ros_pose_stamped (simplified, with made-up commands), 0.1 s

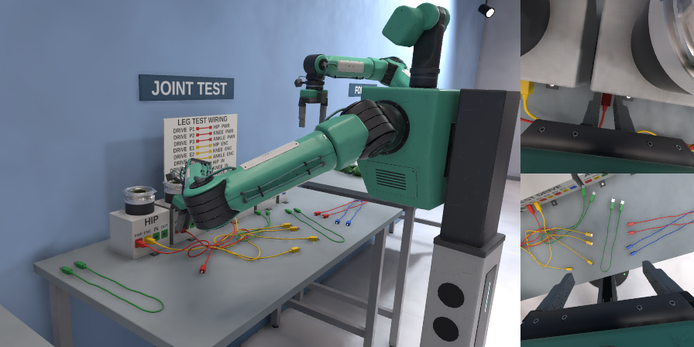R 491 -99 390, 0 0 -100, 0 -100 0, 110. L 624 381 64, 34 4 -94, 13 -99 1, 21. Camera -418 1121 537, 67 -71 -22, -72 -70 4
right_pose: {position: {x: 0.4910, y: -0.0994, z: 0.3899}, orientation: {x: 1.000, y: 0.000, z: -0.001, w: 0.001}}
right_gripper: {position: 0.1100}
left_pose: {position: {x: 0.6243, y: 0.3807, z: 0.0639}, orientation: {x: -0.983, y: -0.067, z: -0.171, w: 0.007}}
left_gripper: {position: 0.0206}

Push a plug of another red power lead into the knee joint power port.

right_pose: {position: {x: 0.4912, y: -0.0995, z: 0.3898}, orientation: {x: 1.000, y: 0.000, z: -0.001, w: 0.000}}
left_pose: {position: {x: 0.6237, y: 0.3810, z: 0.0595}, orientation: {x: -0.980, y: -0.066, z: -0.188, w: 0.011}}
